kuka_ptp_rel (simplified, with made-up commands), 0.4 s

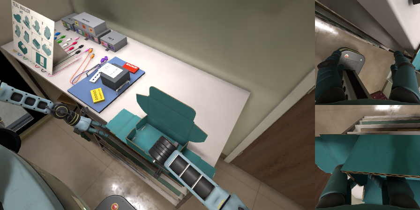R joints 62 31 -94 110 -140 85 172, 432 -80 892, 35 -9 -93, -2 99 -10, 0, tips 18 -8 129, 19 4 127, -19 3 129, -19 -10 130. L joints 14 86 -70 111 -73 14 -65, 319 304 810, 29 -48 -83, 44 -70 56, 112, tips 18 66 131, 19 -66 131, -19 -66 131, -19 66 131. Torso joints 785. Base. Camera 177 -160 1591, 49 36 -80, 62 -78 3

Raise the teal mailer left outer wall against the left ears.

L: PTP_REL {A1 0.69, A2 2.13, A3 0.51, A4 2.70, A5 -2.22, A6 0.60, A7 3.50}
